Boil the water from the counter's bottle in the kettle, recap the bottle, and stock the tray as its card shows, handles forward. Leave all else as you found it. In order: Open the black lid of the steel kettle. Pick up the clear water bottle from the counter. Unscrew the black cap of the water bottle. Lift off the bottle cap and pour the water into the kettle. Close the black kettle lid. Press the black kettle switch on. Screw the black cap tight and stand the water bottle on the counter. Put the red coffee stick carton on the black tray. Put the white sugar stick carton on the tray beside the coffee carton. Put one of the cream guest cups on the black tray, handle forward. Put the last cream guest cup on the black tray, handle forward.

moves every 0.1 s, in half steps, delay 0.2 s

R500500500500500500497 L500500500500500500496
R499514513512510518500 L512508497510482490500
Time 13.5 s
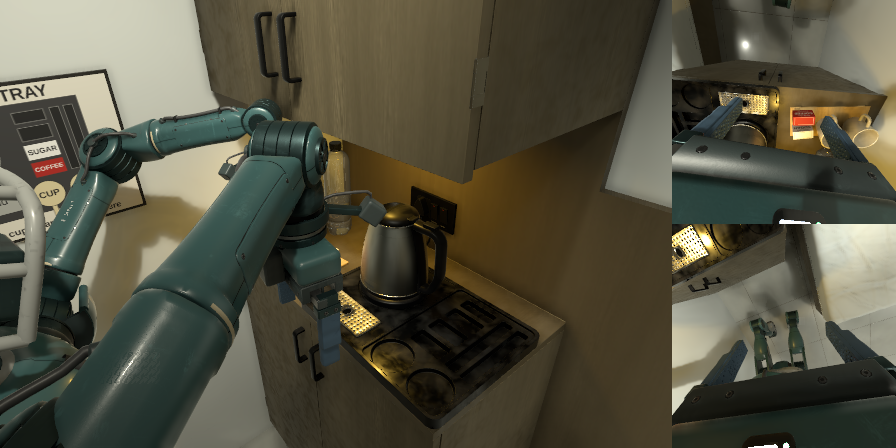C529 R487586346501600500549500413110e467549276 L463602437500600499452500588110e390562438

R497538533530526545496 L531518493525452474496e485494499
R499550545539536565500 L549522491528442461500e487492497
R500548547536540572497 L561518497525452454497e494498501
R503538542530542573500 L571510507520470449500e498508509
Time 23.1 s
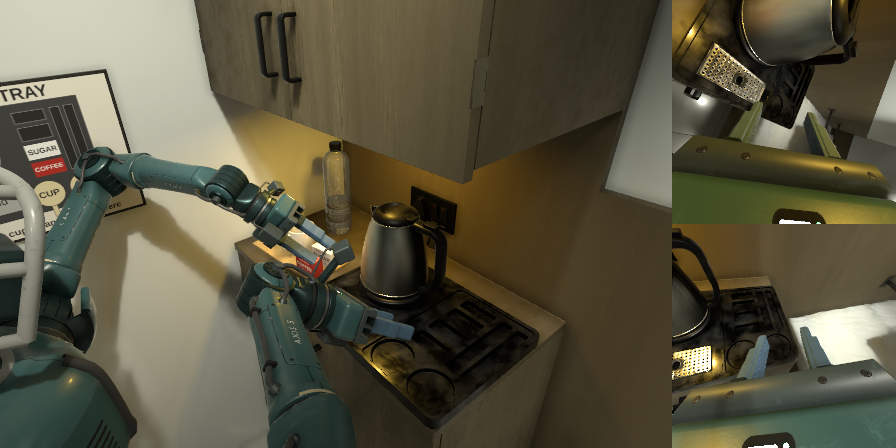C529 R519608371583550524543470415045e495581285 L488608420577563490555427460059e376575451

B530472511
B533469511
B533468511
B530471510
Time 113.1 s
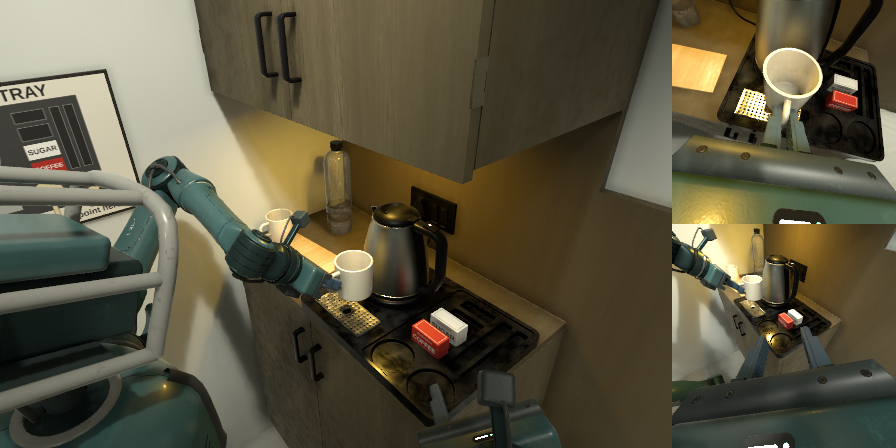C529 R531596332506532595595468505046e508610215 L495622411557566549565500424008e413579442

L543522423500506498500e584488451
L542528430
L539530436500504498500
L535528443502504498500
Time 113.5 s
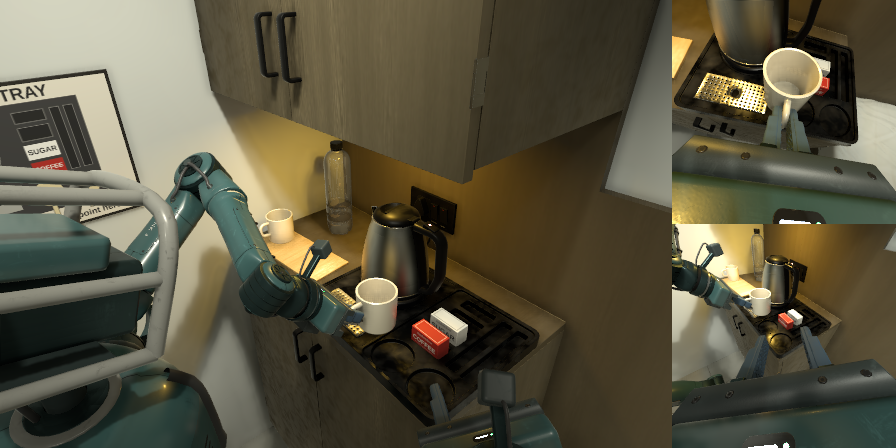C529 R531596332506532595595468505046e508610215 L504627393559566547562500422008e434574432

L528524451502504500500
L521516465500504500500
L512508481
L505504493
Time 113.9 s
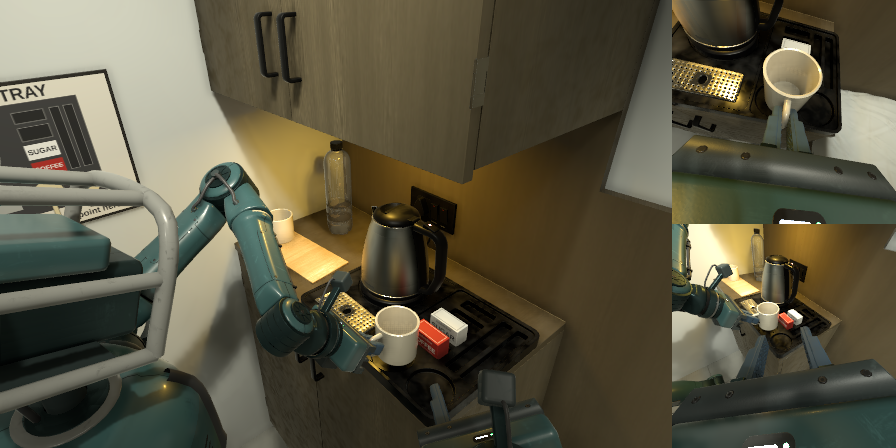C529 R531596332506532595595468505046e508610215 L511632383560566546560501420008e448576423

L502502498
hold
L500498498502500498500
hold
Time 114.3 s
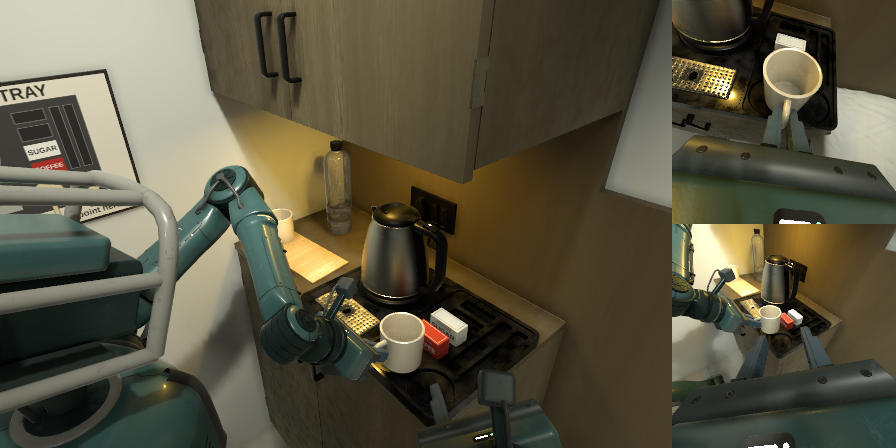C529 R531596332505532595595468505046e508610215 L513634380560566545560500420008e450577421

L500498500
hold
hold
L514500487
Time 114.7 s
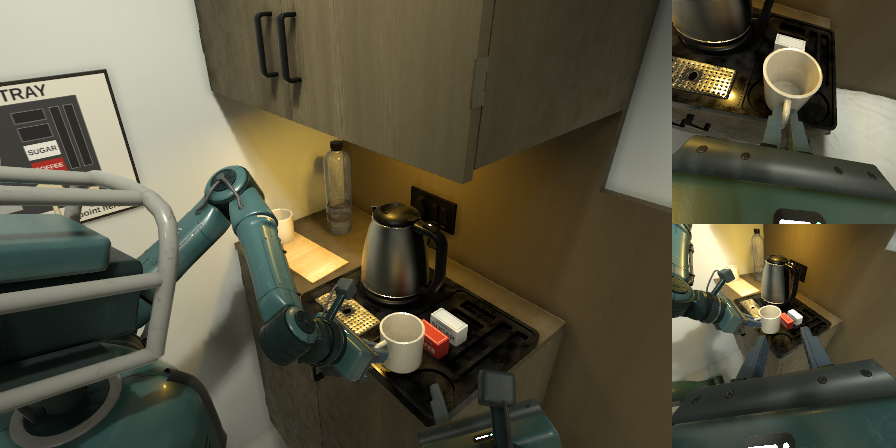C529 R531596332505532595595468505046e508610215 L513634380561565545560500420008e451577421

L525502474
L532504467e529500463
L530504469e527500464
L528504469e525502466
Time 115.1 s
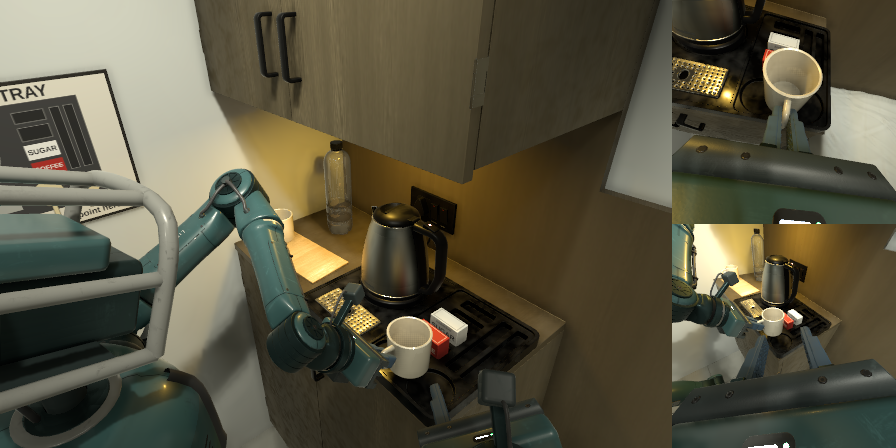C529 R531596332506532595595468505046e508610215 L516634377561566545560500420008e453577418

L527504472
L522506479
L515510484
L507514492
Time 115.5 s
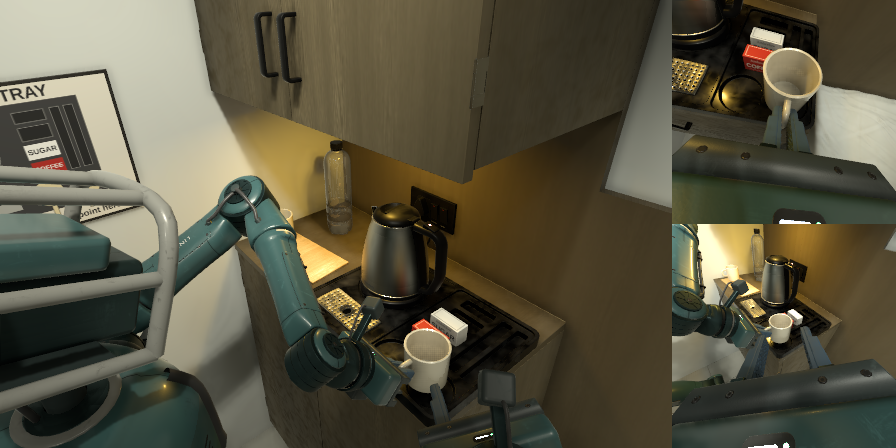C529 R531596332506532595595468505046e508610215 L523635370561566545560500420008e459578411

L502514498
L500514500
L500512500500498500500
L500512500
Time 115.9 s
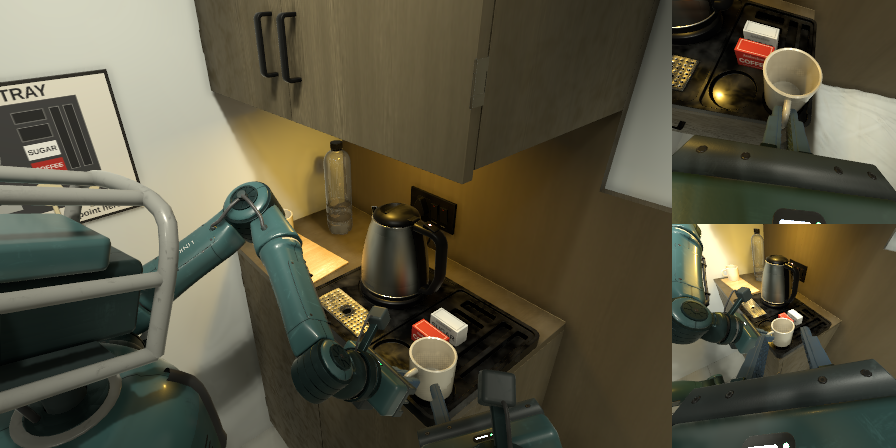C529 R531596332505532595595468505046e508610215 L524638369561565545560500420008e461580409

L500510500
L500506500
L500502500502500500527
hold
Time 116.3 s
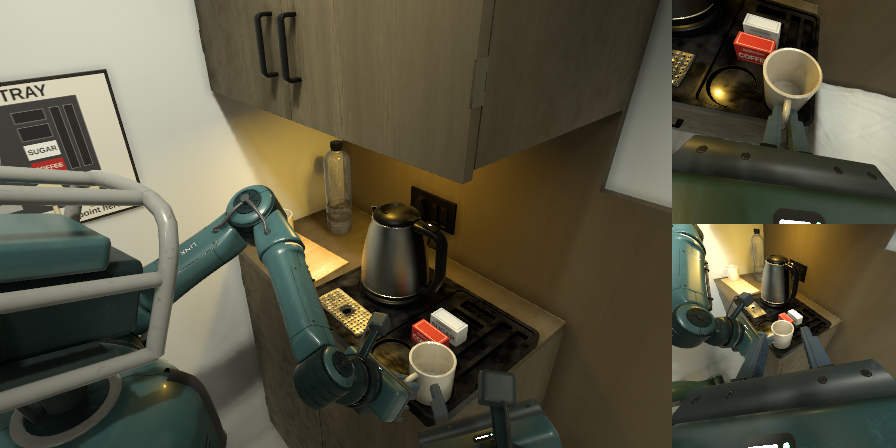C529 R531596332506532595595468505046e508610215 L524641369560566546560500420008e462581408

L500502500500500500500
hold
hold
hold
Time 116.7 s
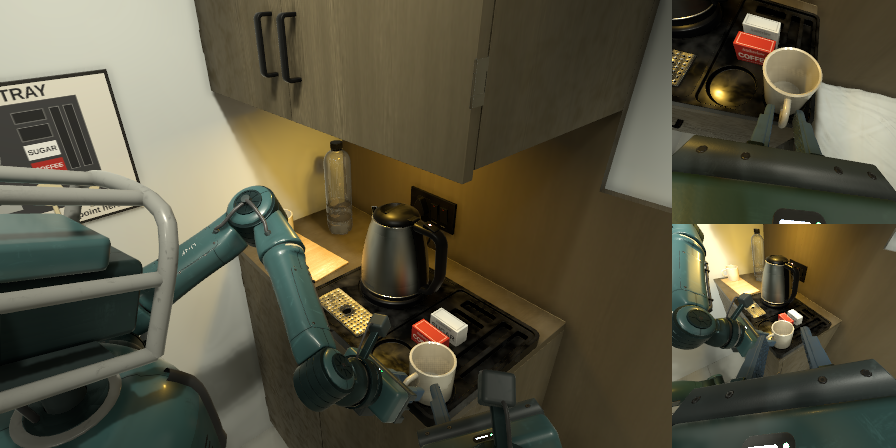C529 R531596332506532595595468505046e508610215 L524641369560565546560500420032e462581408

hold
hold
L483482489
L467466480
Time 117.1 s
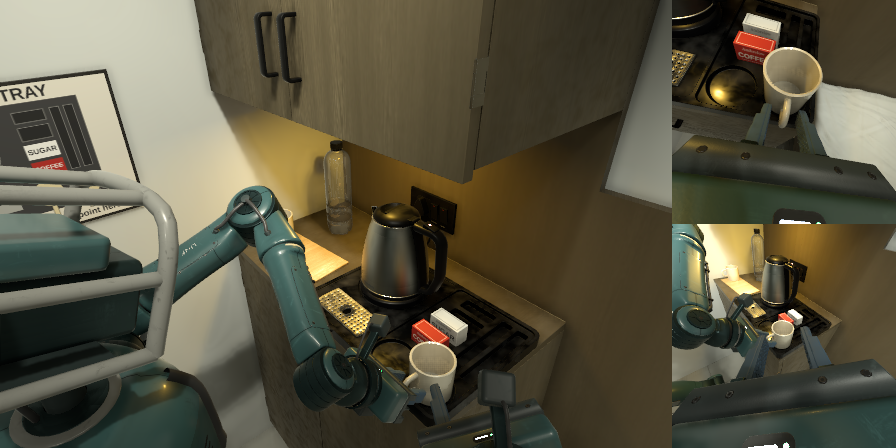C529 R531596332506532595595468505046e508610215 L524641369560565546560500420035e462581408

L459460492
L460462515
L459464548
L454466573500498500497
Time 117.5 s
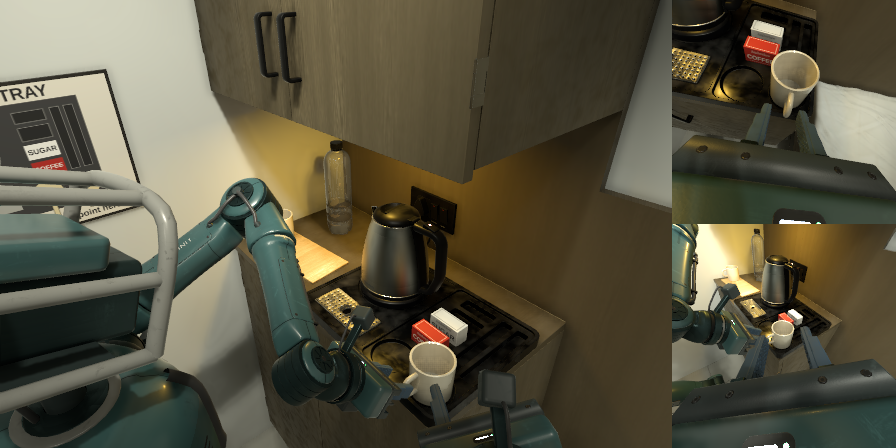C529 R531596332505532595595468505046e508610215 L517635367560565546560500420035e460578408

L452468590e422484576
L453468594498498502500e410488577
L453470594498498502500e403498574
L453472594500496502500
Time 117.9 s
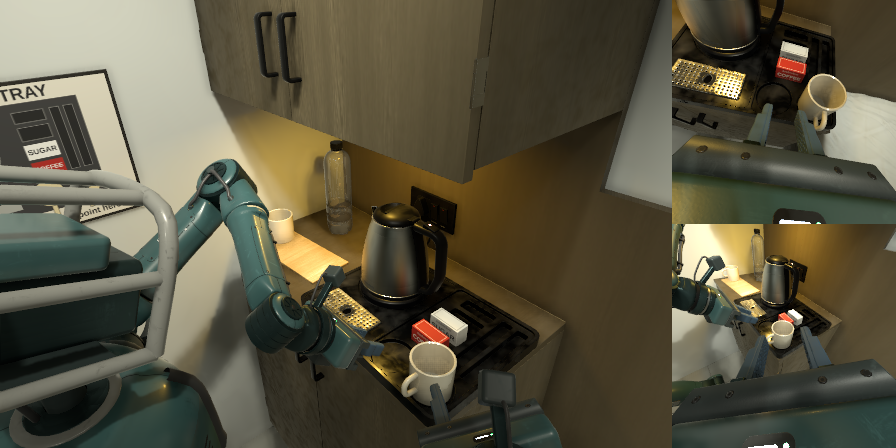C529 R531596332505532595595468505046e508610215 L509628381560565546561500421032e447574422

L453474594
L451476594500498500497
L449480597500498500500
L449482597500498502500e383538537
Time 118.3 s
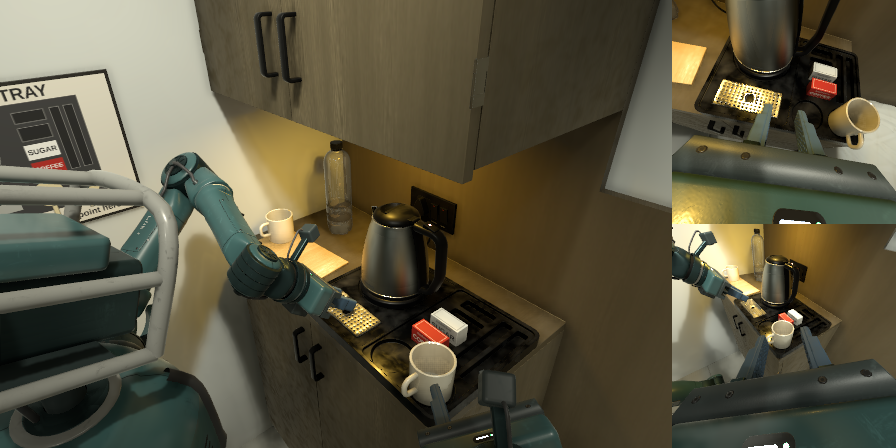C529 R531596332505532595595468505046e508610215 L497621404559566547562500422032e425575437

L449486595498498502500e385542527
L447488595e387552518
L447490595500496500500e396556510
L447490595e402558501
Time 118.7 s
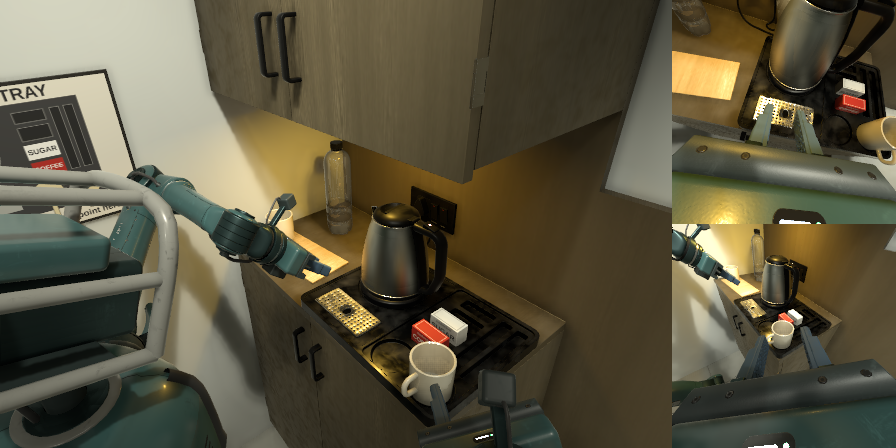C529 R531596332505532595595468505046e508610215 L487618422558567547563500422029e400584446

L446490593500498502500
L444492594498498502500
L446496589
L447502585500498500500
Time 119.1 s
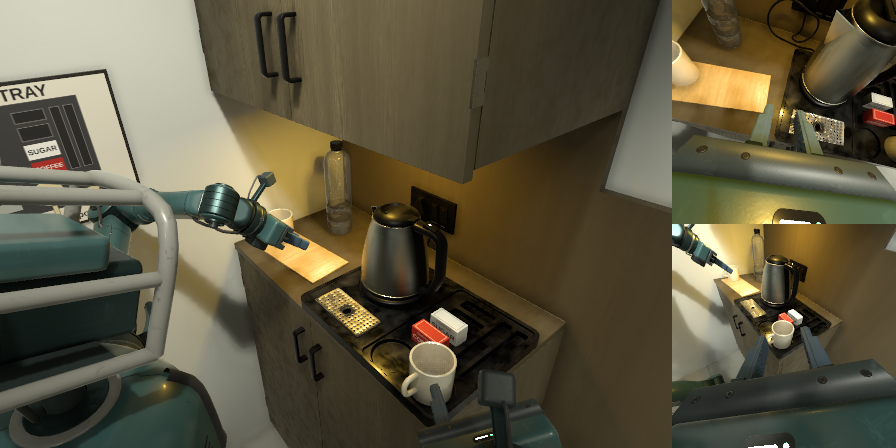C529 R531596332505532595595468505046e508610215 L475616442557567548564500423029e378597447

L445508579
L444514573500498502500
L445520569
L446524565500498500500
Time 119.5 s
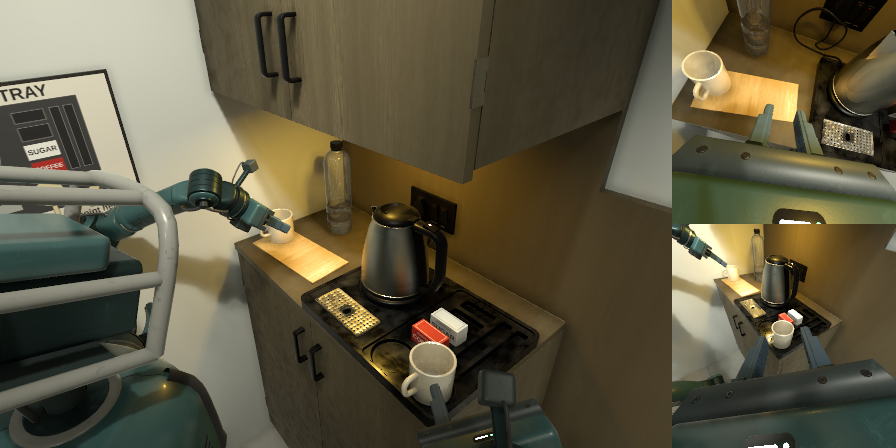C529 R531596332505532595595468505046e508610215 L461616463556567548565500424029e364608442

L446526561e465540473
L444528561500496500500
L444528561
L446530561
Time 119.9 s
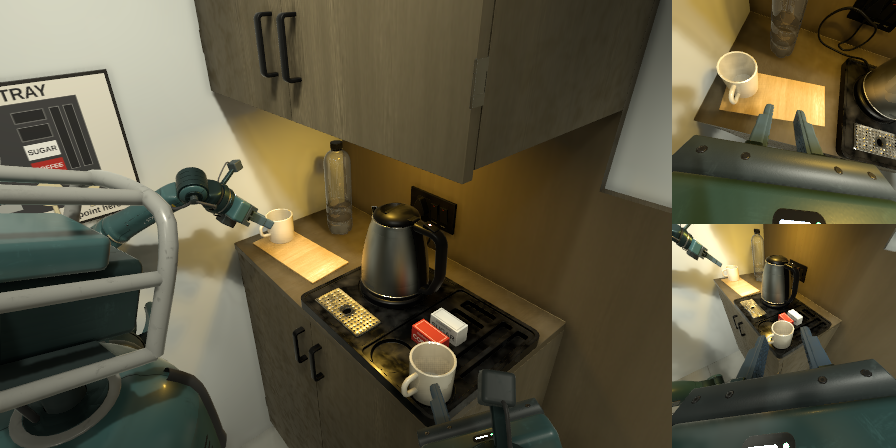C529 R531596332505532595595468505046e508610215 L449621477556567549566500425029e354617437

L451526556
L459522546500498502500
L470514531
L483508518
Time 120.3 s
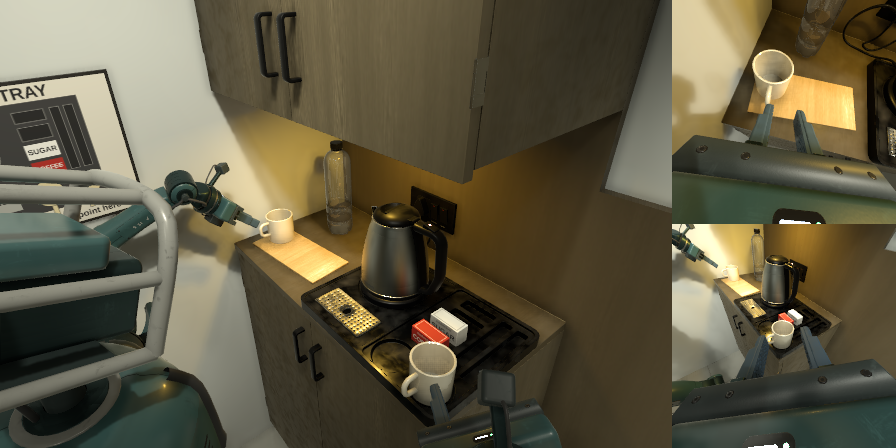C529 R531596332505532595595468505046e508610215 L439627489555567549567500426029e349623431

L492504510
hold
hold
hold
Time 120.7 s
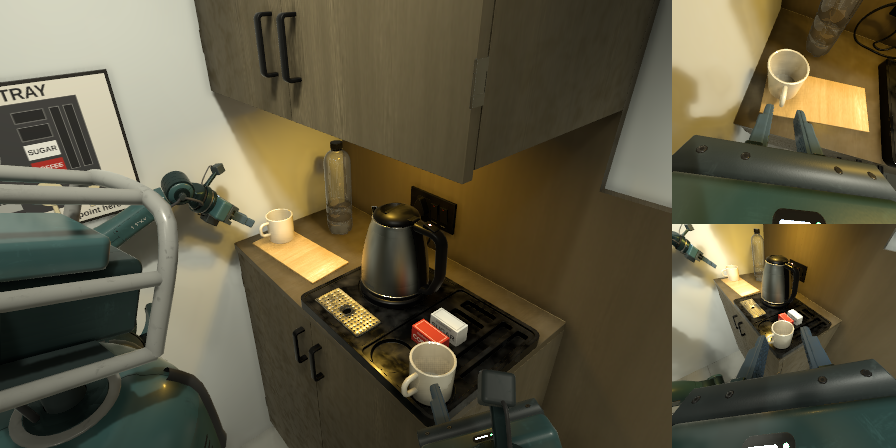C529 R531596332506532595595468505046e508610215 L434629494554568550567501426029e347624430

hold
L513520512498498500500e506498507
L524538526500496500500e513492514
L529542529500496500500e516490515
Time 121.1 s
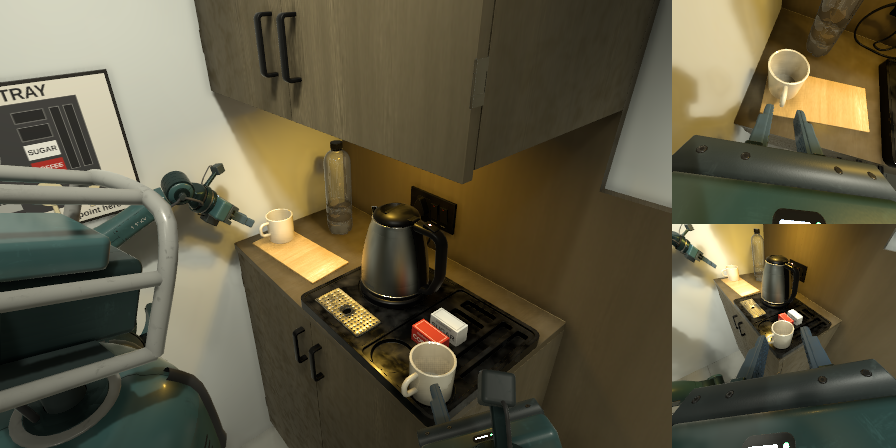C529 R531596332505532595595468505046e508610215 L434629494554568550568501426029e347624430

L526536525500496500500
L523530522
L518524517
L511516512
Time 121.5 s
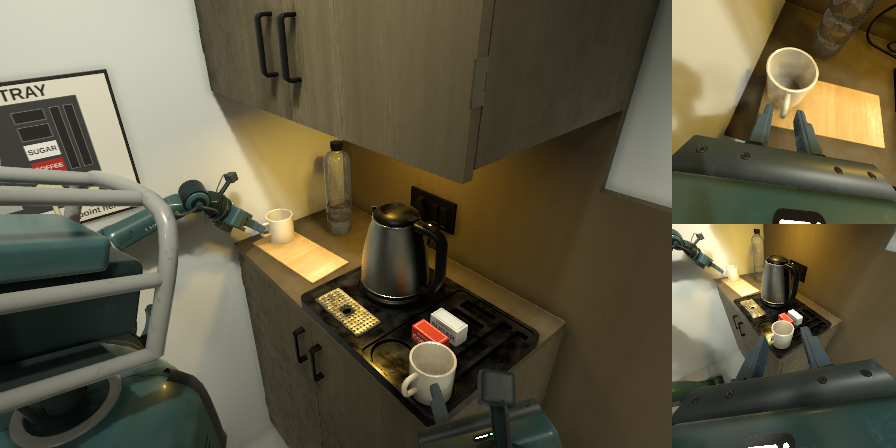C529 R531596332506532595595468505046e509610215 L440638500552568551570500428029e351621433

L506510509
L505506503
hold
L500500500
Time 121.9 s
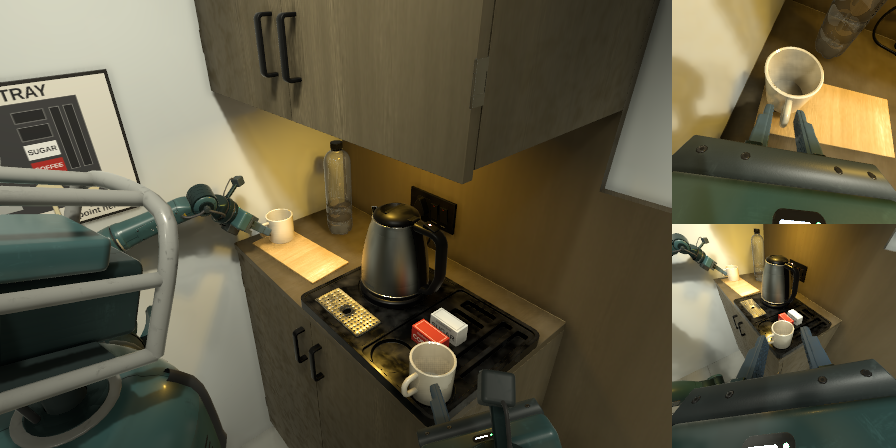C529 R531596332506532595595468505046e508610215 L443641502552568551570500428029e352620435

L500500500500500500471
hold
hold
hold
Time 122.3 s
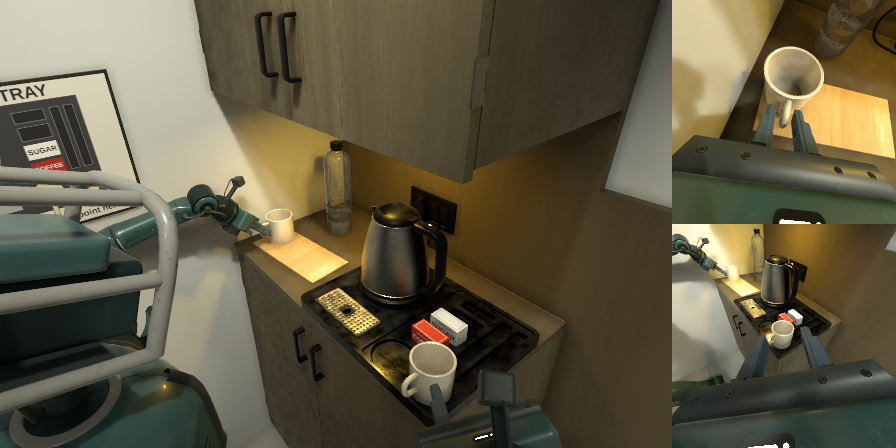C529 R531596332506532595595468505046e508610215 L443641502552568551570500428023e353619435

hold
hold
hold
hold
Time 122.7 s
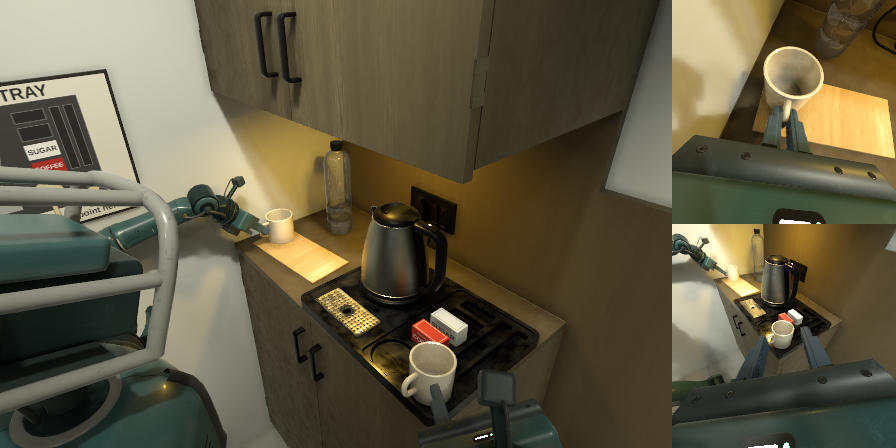C529 R531596332506532595595468505046e508610215 L443641502552568551570500428009e352619435

L502478500
L505458495
L511448475
L516452452502502498500
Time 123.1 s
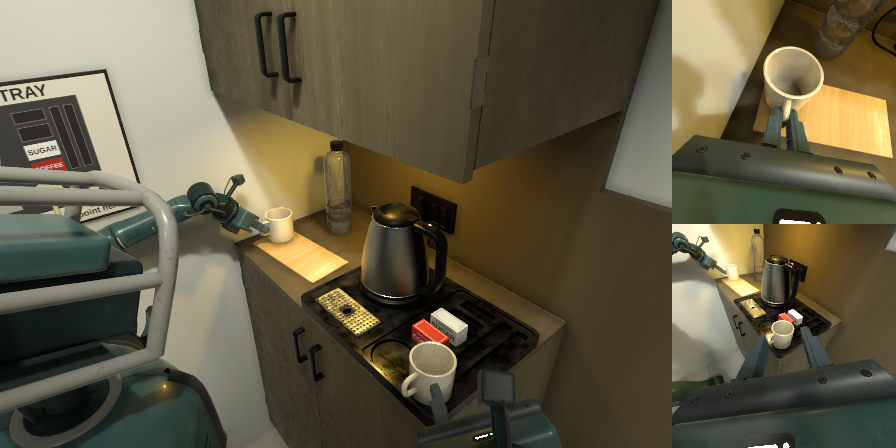C529 R531596332506532595595468505046e508610215 L443639502552568551570500428008e353619435

L521456428
L526462411500502498500
L530468403500504500500
L534472403
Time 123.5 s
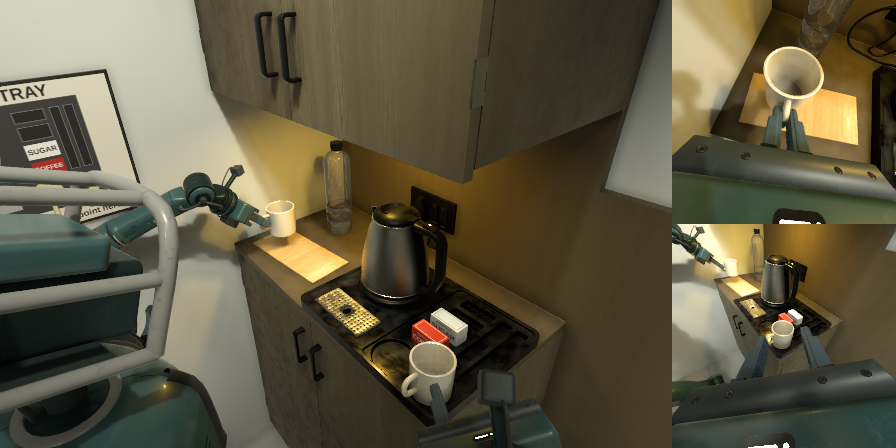C529 R531596332506532595595468505046e508610215 L447629490553568551569500428008e353618436

L541476405502504500500
L548480408
L554484411500504498500
L559488412
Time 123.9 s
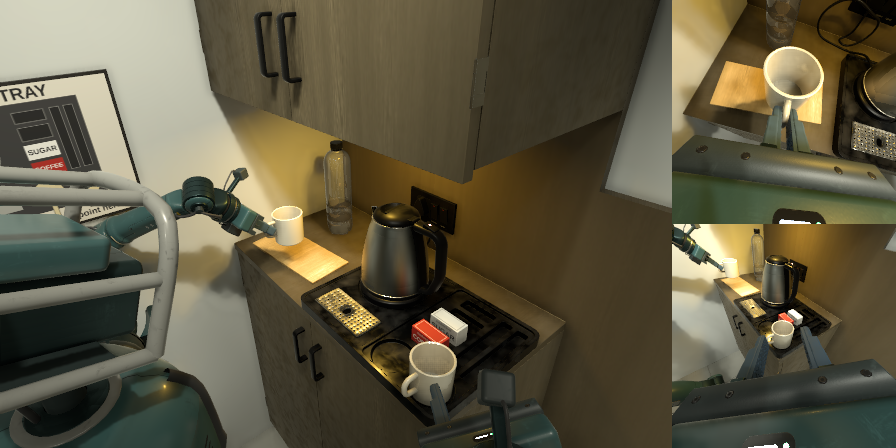C529 R531596332506532595595468505046e509610215 L454624472554568550568501426008e356615438

L564492415500502500500e564444529
L565492414502504500500
L564488417
L564494415500504498500
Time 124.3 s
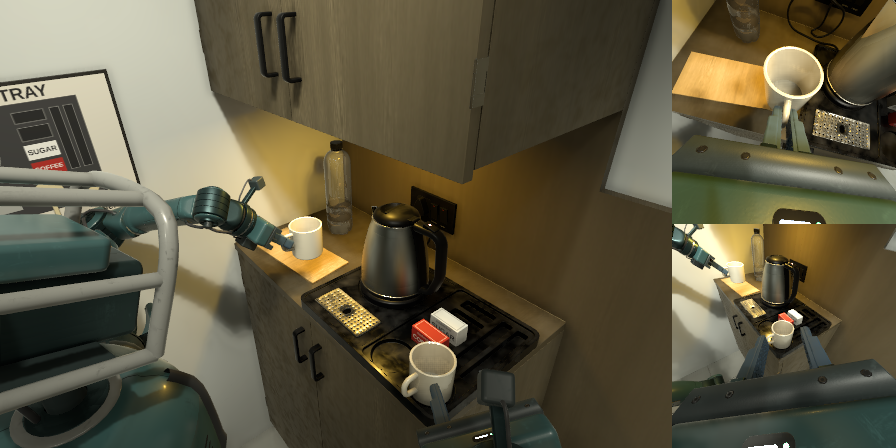C529 R531596332506532595595468505046e509610215 L467622452555568548566500425008e368606444

L562498417
L556502418500504498500
L551508422e591450493
L544514427500504500500e585454486
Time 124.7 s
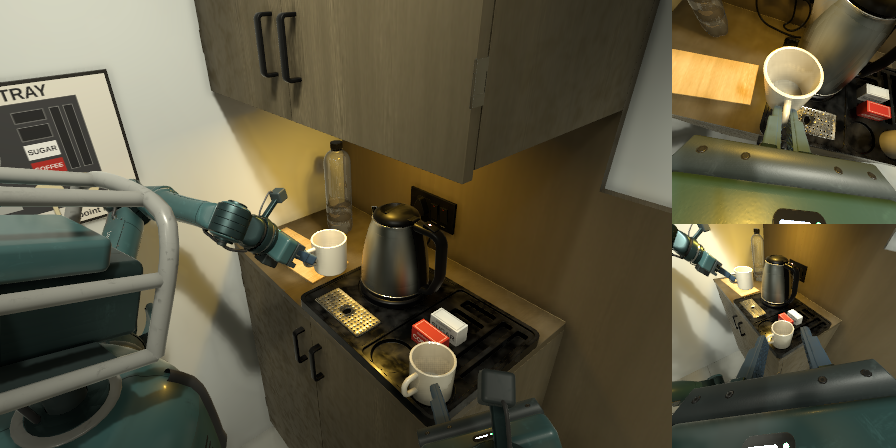C529 R531596332506532595595468505046e509610216 L480621434556568547564500423008e387592448

L538520430
L532526432502504498500
L529530434502504498500
L525532437
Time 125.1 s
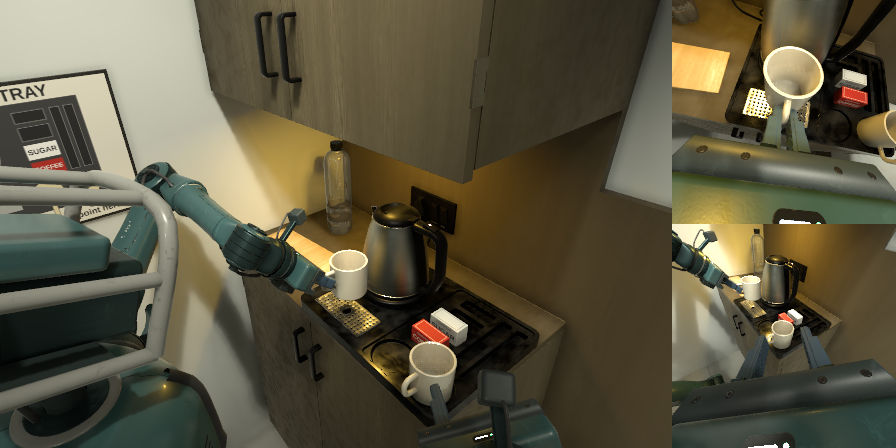C529 R531596332506532595595468505046e508610215 L491625416557568546562500422008e406583445

L524528442500502500500e572486472
L520524451500504498500e558490473
L513516466
L508510480
